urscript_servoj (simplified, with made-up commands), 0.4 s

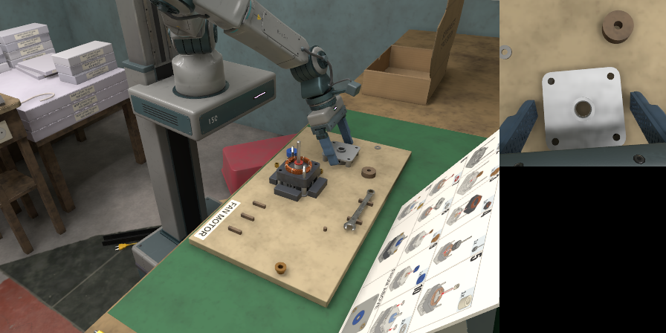R joints 50 60 65 134 -114 47 -94, 502 44 39, 41 7 -91, 17 -98 0, 94. Torso joints 527. Camera 890 -704 545, -57 61 -55, 75 65 -5
servoj([0.8671, 1.0549, 1.1378, 2.3458, -1.9934, 0.8127, -1.6370])
rq_move(37)
set_torso([0.527])

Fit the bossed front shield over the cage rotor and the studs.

servoj([0.8678, 1.0522, 1.1406, 2.3466, -1.9895, 0.8127, -1.6384])
rq_move(92)
